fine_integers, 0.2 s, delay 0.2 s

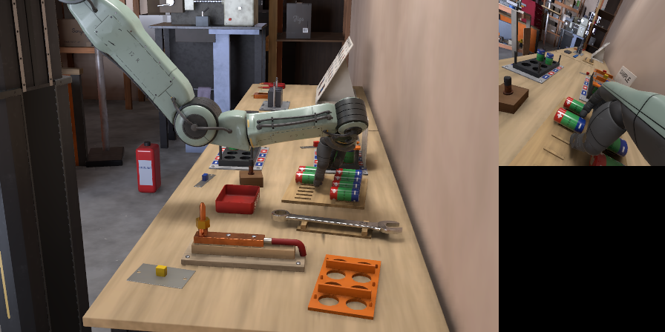R 548 317 37, -28 11 -95, -17 97 16, 24, tips 20 26 148, 20 86 150, 8 53 89, -13 49 79. Base. Camera 916 -1054 513, -36 88 -31, 92 38 0
54838,31677,3680,2804,-28467,-1967,2393,1958,2634,14828,1986,8605,14980,807,5267,8933,-1330,4852,7931,0,0,0

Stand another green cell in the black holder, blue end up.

54831,31686,3321,2801,-28500,-1971,2375,1975,2592,14831,1937,8527,14952,794,5220,8900,-1354,4851,7899,3,0,-1
